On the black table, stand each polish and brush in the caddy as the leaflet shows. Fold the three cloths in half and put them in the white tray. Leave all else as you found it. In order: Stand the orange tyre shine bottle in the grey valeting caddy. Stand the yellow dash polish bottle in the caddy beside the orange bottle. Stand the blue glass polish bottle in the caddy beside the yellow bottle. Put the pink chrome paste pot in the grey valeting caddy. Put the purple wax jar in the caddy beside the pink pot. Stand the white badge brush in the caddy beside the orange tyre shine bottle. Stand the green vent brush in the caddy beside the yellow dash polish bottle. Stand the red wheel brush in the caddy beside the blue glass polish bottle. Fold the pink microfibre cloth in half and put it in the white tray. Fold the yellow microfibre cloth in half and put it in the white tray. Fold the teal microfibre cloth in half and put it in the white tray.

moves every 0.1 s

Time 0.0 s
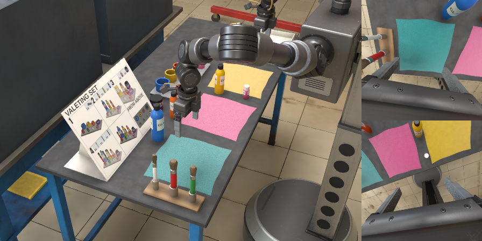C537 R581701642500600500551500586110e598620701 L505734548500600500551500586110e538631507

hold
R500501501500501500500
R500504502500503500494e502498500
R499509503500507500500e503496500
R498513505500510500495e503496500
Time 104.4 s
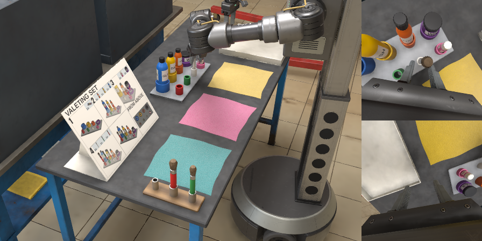C537 R561733755500600500447500415059e590641803 L517752697483591539591500541037e519678611

L508486458499497500500
L502489451499495500500
L496493447500494500500e496492453
L492496447500493500500
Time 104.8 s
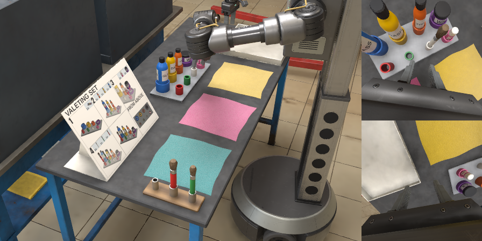C537 R561733755500600500447500415059e590641803 L519747680480591537589500546037e517675595

L490497446500493500500
L489497446500492500500
L489497447500492500500
L489498447499492500500
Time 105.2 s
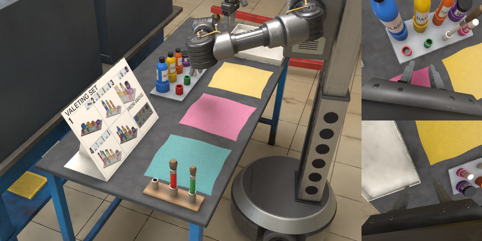C537 R561732755500600500447500415059e590641803 L515746659476590536584500555037e519674575

L489498446499492500500
L489498446500492500500e516492449
L490498446500492500500
L491498446500492500500
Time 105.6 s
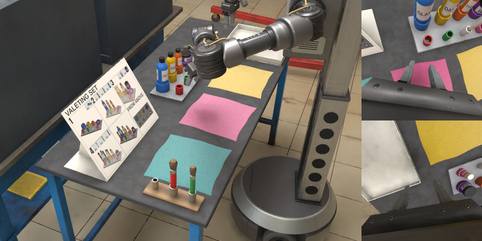C537 R561733755500600500447500415059e590641803 L511745638473591532577501564037e525671555

L492498446500492500500
L493499446500492500500
L494500445500490500500
L494500445500487500500
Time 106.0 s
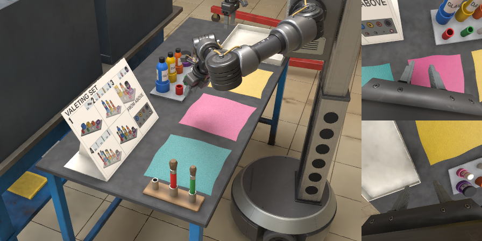C537 R561732755500600500447500415059e590641803 L508744619470591530571500571037e536670536

L495500445500485500500
L496501445499485500500e531489466
L497502444499485500500e534491466
L497501446500486500500e535492470
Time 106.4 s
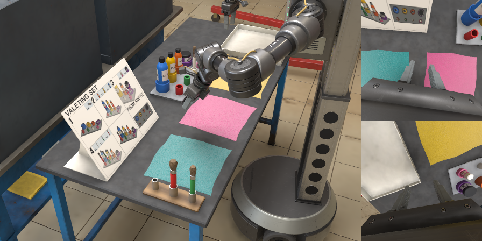C537 R561732755500600500447500415059e590641803 L506745595464591522554501584037e548667522

L498502444500486500500e537494472
L498501444500486500500e536490474
L499502445500486500500
L498502445500485500500
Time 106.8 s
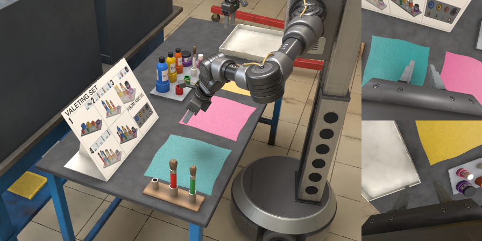C537 R561732755500600500447500415059e590641803 L505745573461591515536500593037e563664512

L499502445500485500500
L500502445500485500500
L502503445500484500500
L504503445500483500500
